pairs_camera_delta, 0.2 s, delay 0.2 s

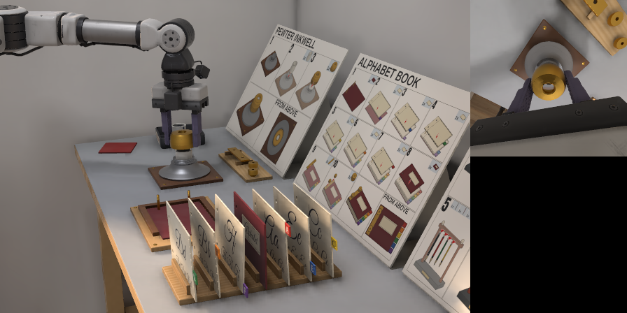R -112 -36 1680, 4 95 31, 94 7 -34, 54. Base. Camera 556, -3 -95 -30

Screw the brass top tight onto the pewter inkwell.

position x=+0 y=+5 z=+1 rotation rx=-0.1 ry=+0.1 rz=+0.0 grip=-10 | base forward=+0 left=+0 turn_left=+0.0
